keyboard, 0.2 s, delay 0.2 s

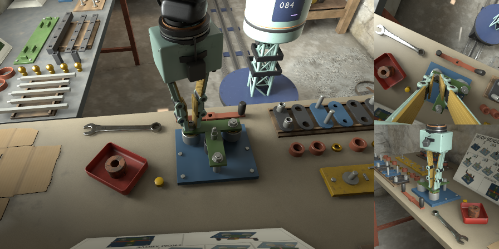R -14 466 419, 0 100 0, 94 0 34, 18. Camera 562, -4 76 65, 100 5 0

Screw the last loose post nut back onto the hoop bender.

> e15 z10
